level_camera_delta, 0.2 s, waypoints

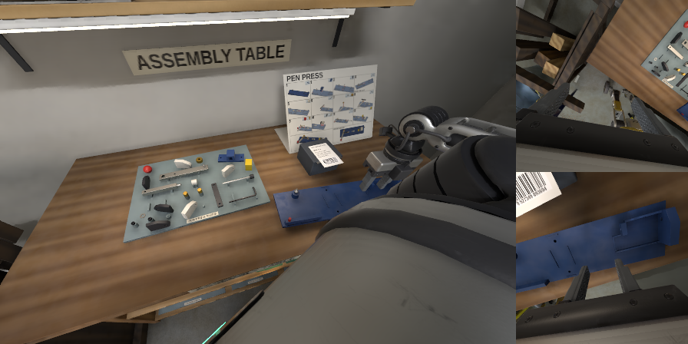R 341 406 313, 1 100 0, 99 -1 15, 46. L -530 96 10, 0 100 0, 79 0 62, 110. Base. Head -38 48. Camera 1347, 0 74 67, 100 0 0

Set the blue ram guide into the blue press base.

R448500493499501500500 L500500500 B500500500
